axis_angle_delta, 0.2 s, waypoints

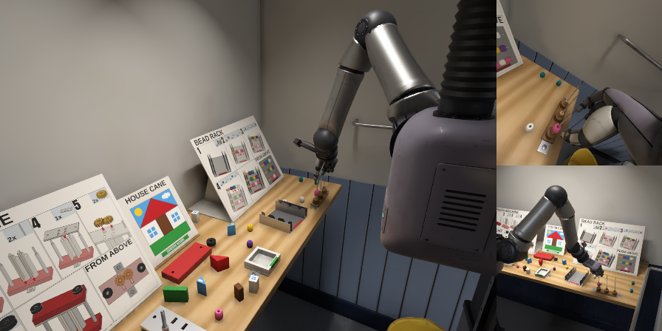R 319 -459 121, 26 -11 -96, -28 -96 3, 23, tips 13 15 105, 13 65 105, 5 36 61, -8 34 54. Base. Camera 148 480 522, 40 -84 -36, -91 -42 -2

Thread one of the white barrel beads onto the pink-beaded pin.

position: 1.1 -0.3 1.5; rotation: 0.04 -0.02 1.00 11.5; thumb: 0.0 0.0 0.0; index: 0.0 0.0 0.0; middle: 0.0 0.1 0.1; ring: 0.0 0.0 0.1
base: 0.0 0.0 0.0
